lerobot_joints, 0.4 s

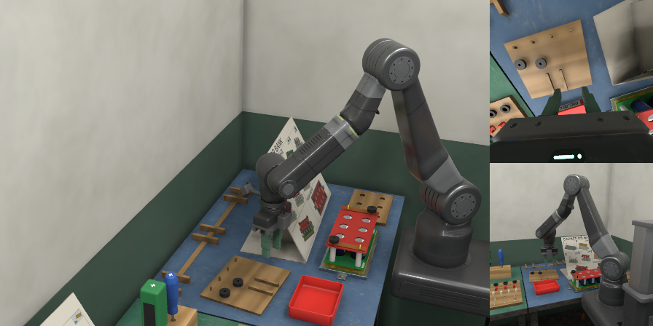R joints -37 38 92 0 51 53, 474 230 883, -1 0 -100, -27 -96 0, 40. Torso joints 424. Base. Camera 108 1512 1766, 29 -85 -43, -94 -33 2
{"j1.pos": -36.8, "j2.pos": 37.7, "j3.pos": 91.8, "j4.pos": 0.3, "j5.pos": 50.8, "j6.pos": 52.5, "grip.pos": 36, "t1.pos": 423.8, "forward.pos": 0.0, "left.pos": 0.0, "turn_left.pos": 0.0}

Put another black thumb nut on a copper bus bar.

{"j1.pos": -37.3, "j2.pos": 48.4, "j3.pos": 77.9, "j4.pos": 0.2, "j5.pos": 53.7, "j6.pos": 21.7, "grip.pos": 36, "t1.pos": 423.8, "forward.pos": 0.1, "left.pos": 0.0, "turn_left.pos": 0.0}
